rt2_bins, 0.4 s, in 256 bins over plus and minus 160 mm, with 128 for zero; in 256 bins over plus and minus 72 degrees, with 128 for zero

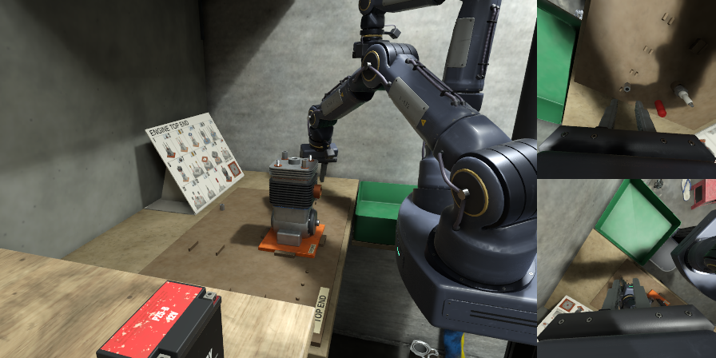R 280 -413 1191, 0 0 -100, -70 72 0, 21. L 421 -333 889, 11 -26 -96, 92 40 0, 31. Base. Camera 242 742 1242, 29 -91 -31, -95 -30 -1

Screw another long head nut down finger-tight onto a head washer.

0 128 128 128 128 128 128 205 128 128 121 128 128 128 184 128 128 128
